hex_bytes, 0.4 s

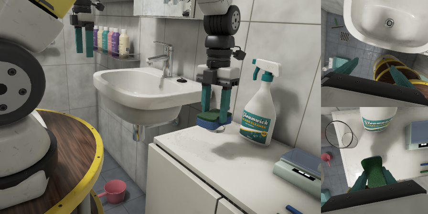R 172 247 631, 5 100 -5, 66 -7 -74, 50. L -295 129 943, 0 100 0, 58 0 -82, 110. Camera 359, 2 34 94, 100 -6 0

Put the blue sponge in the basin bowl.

7923716588788088CB8ED800800800800800800000
